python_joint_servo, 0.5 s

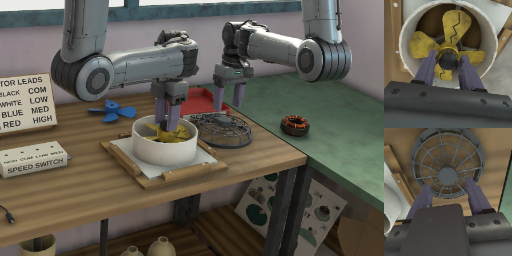R joints -31 -4 7 118 0 -87 -8, 246 -277 100, 0 0 -100, 0 -100 0, 62. L joints 2 8 -76 100 57 -95 114, 200 -38 105, 0 0 -100, -100 -8 0, 41. Torso joints 624. Base. Camera -850 676 696, 72 -55 -43, -56 -82 11
right.servo_j([-0.543, -0.076, 0.128, 2.060, -0.002, -1.513, -0.147])
right.gripper.move(0.062)
left.servo_j([0.035, 0.139, -1.333, 1.737, 1.002, -1.651, 1.988])
left.gripper.move(0.041)
torso.move(0.624)
base.move(0.000, 0.000, 0.000)

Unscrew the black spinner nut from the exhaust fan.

left.servo_j([-0.042, 0.175, -1.193, 1.794, 0.501, -1.629, 1.220])
